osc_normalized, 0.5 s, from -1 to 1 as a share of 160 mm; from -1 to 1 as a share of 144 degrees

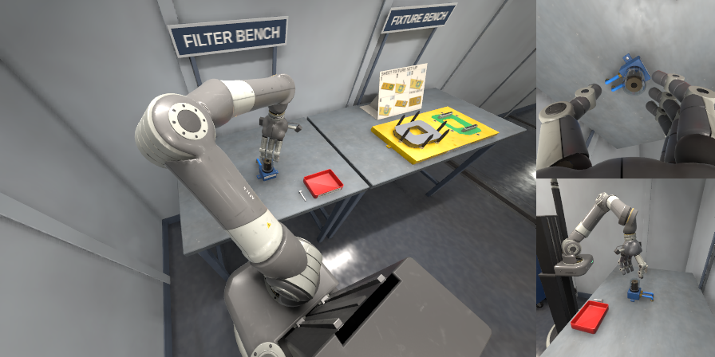R 505 -253 1029, 13 -3 -99, -64 76 -11, 82, tips 0 -54 176, 30 51 178, 0 51 178, -30 51 178. Camera 3 114 1569, 53 -35 -77, -56 -83 0

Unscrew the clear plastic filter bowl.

[0.041, 0.144, -0.067, 0.024, 0.041, -0.205, -0.07, 0.000, 0.000, 0.000, 0.000, 0.000, 0.000, 0.000, 0.000, 0.000, 0.000, 0.000, 0.000]
